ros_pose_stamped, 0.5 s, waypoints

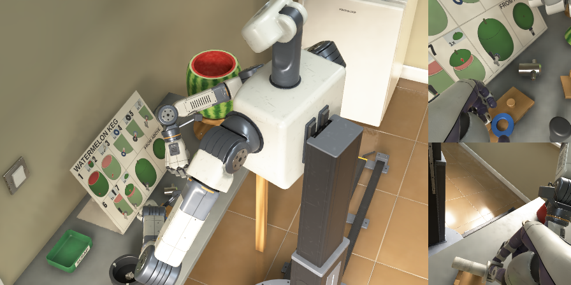R 373 65 130, -19 -17 -97, -67 74 0, 0, tips 15 38 124, 16 53 126, 6 45 63, -10 43 55, -22 42 50. L 385 205 21, -7 -34 -94, -98 18 0, 28, tips 16 -17 106, 16 -77 107, 6 -43 75, -10 -40 67, -22 -39 60. Base. Camera -601 969 1593, 49 -52 -70, -76 -65 -5
right_pose: {position: {x: 0.3730, y: 0.0650, z: 0.1305}, orientation: {x: 0.356, y: -0.926, z: 0.046, w: 0.119}}
right_gripper: {position: 0.0000}
right_thumb: {thumb_x: 0.0152, thumb_y: 0.0381, thumb_z: 0.1239}
right_index: {index_x: 0.0165, index_y: 0.0534, index_z: 0.1259}
right_middle: {middle_x: 0.0062, middle_y: 0.0450, middle_z: 0.0627}
right_ring: {ring_x: -0.0100, ring_y: 0.0431, ring_z: 0.0554}
right_little: {little_x: -0.0221, little_y: 0.0421, little_z: 0.0504}
left_pose: {position: {x: 0.3845, y: 0.2053, z: 0.0211}, orientation: {x: 0.629, y: -0.758, z: 0.111, w: 0.135}}
left_gripper: {position: 0.0280}
left_thumb: {thumb_x: 0.0159, thumb_y: -0.0171, thumb_z: 0.1065}
left_index: {index_x: 0.0161, index_y: -0.0769, index_z: 0.1074}
left_middle: {middle_x: 0.0059, middle_y: -0.0433, middle_z: 0.0748}
left_ring: {ring_x: -0.0101, ring_y: -0.0402, ring_z: 0.0665}
left_little: {little_x: -0.0217, little_y: -0.0393, little_z: 0.0599}
base: {forward: 0.0000, left: 0.0000, turn_left: 0.000}

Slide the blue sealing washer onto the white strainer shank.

right_pose: {position: {x: 0.3729, y: 0.0649, z: 0.1306}, orientation: {x: 0.356, y: -0.926, z: 0.046, w: 0.119}}
right_thumb: {thumb_x: 0.0194, thumb_y: 0.0542, thumb_z: 0.1178}
right_index: {index_x: 0.0192, index_y: 0.0372, index_z: 0.1190}
right_middle: {middle_x: 0.0062, middle_y: 0.0444, middle_z: 0.0628}
right_ring: {ring_x: -0.0103, ring_y: 0.0425, ring_z: 0.0557}
right_little: {little_x: -0.0217, little_y: 0.0421, little_z: 0.0503}
left_pose: {position: {x: 0.3848, y: 0.2044, z: 0.0098}, orientation: {x: 0.629, y: -0.758, z: 0.111, w: 0.135}}
left_gripper: {position: 0.0278}
left_thumb: {thumb_x: 0.0166, thumb_y: -0.0170, thumb_z: 0.1070}
left_index: {index_x: 0.0161, index_y: -0.0771, index_z: 0.1075}
left_middle: {middle_x: 0.0059, middle_y: -0.0433, middle_z: 0.0751}
left_ring: {ring_x: -0.0102, ring_y: -0.0403, ring_z: 0.0663}
left_little: {little_x: -0.0212, little_y: -0.0394, little_z: 0.0595}
base: {forward: 0.0000, left: 0.0001, turn_left: 0.000}
